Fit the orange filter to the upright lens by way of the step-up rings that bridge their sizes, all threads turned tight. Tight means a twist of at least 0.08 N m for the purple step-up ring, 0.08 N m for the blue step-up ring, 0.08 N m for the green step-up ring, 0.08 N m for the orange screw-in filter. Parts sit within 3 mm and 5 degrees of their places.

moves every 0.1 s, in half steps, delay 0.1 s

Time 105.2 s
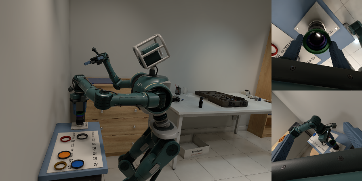C514 R421534590475514404412538529110e466590667 L418612525500600500568500573058e466570468

L500500500500474500500
L500500500500442500500
L500500500500412500500
L500500500500394500500
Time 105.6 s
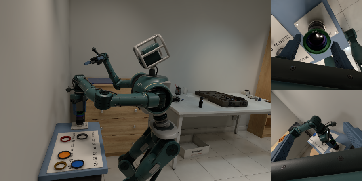C514 R421534590475514404412538529110e466590667 L418612525500600500543500590067e466570468

L500500500500392500500e500496500
L500500500500392500500
L498500500498392500500
L500500500498392500500
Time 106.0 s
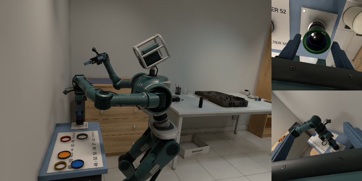C514 R421534590475514404412538529110e466590667 L418612525500600500467500595067e466570468

L500500500500390502500
L500500500500392502500e500500498
L500500500500392500500
L500500500500392500500
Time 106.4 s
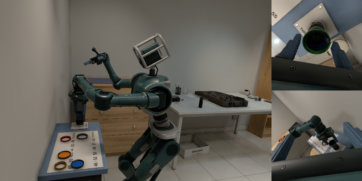C514 R421534590475514404412538529110e466590667 L418612525499600500415500552067e466571468

L500502500500390500500e500498500
L500500500500390500500
L500498500500392500500
L500500500498392500500
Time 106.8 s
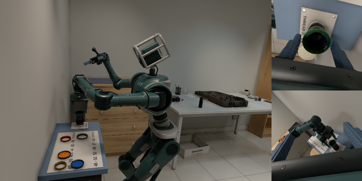C514 R421534590475514404412538529110e467590667 L418612525500600500406500466067e466571468

L500500500498398500500
L500500500500434500500e502496498
hold
hold
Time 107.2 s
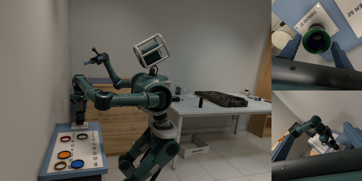C514 R421534590475514404412538529110e466590667 L418612525500600500440500420067e466571469

L500500500500500500500
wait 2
L500500500500512500489
L500500500500528500500
L500500500500556500500
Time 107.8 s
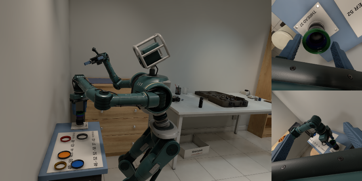C514 R421534590475514404412538529110e466590667 L418611525500600500436500424061e466571468

L500500500500582500500
L500500500500596500500
L500500500500598500500
L500500500500598500497e500494500
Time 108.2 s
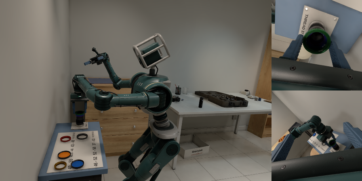C514 R421534590475514404412538529110e466590667 L418612525500600500404500472058e466571469

L500500500500598498500
L500500500500596498500
L500500500500598500500
L500500500500598500500
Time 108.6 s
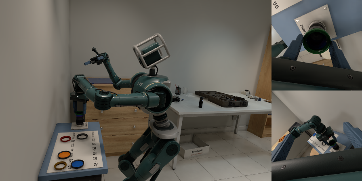C514 R421534590475514404412538529110e466590667 L418612525500600500409500541058e466571469

L500500500500594498500e500496500
L500500500500578498500
L500500500500558500500
L500500500500532500500
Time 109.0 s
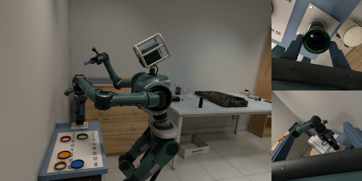C514 R421534590475514404412538529110e467590667 L418612525500600500449500586058e466570468

hold
L500500500
hold
L500500500500502500519
hold
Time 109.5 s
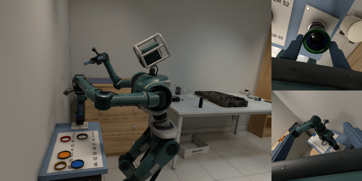C514 R421534590475514404412538529110e467590667 L418612525500600500456500590058e466571468

hold
hold
hold
hold
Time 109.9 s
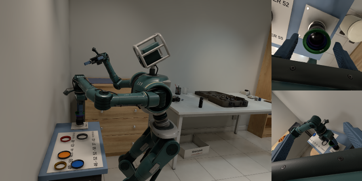C514 R421534590475514404412538529110e467590667 L418612525500600500457500590077e466571468

L500498498500498500500
L501484494500490500500
L504470484500480500500
L513466447500468500500
L524474408498458500500e540474426
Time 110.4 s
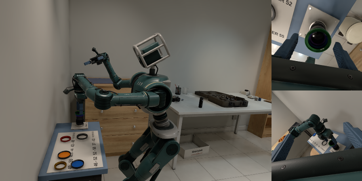C514 R421534590475514404412538529110e467590667 L418608523500600500451500587077e466569467

L529484381500452500500e559472405
L530492375500450500500e566486406
L526500372500450498500e569500414
L524506374500450498500
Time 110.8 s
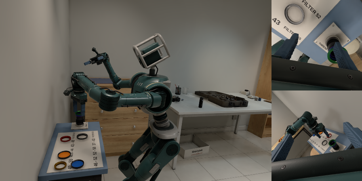C514 R421534590475514404412538528110e466590667 L423605504499600500428499570077e477565450

L522508372500450498500
L520512374498450500500
L514518373498450500500
L508524374498452500500
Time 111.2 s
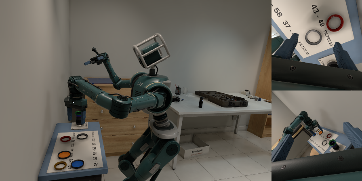C514 R421534590475514404412538529110e466590667 L429606474500600500406500535077e491567435

L500532377500450500500e544506473
L492544388500450500500
L483552413500452500500
L479558443498454500500
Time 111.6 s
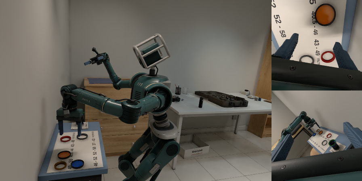C514 R421534590475514404412538529110e466590667 L430612451500600501400500503077e501570429

L481550471498462500500
L489536491498472500500
L496518499500486500500
hold
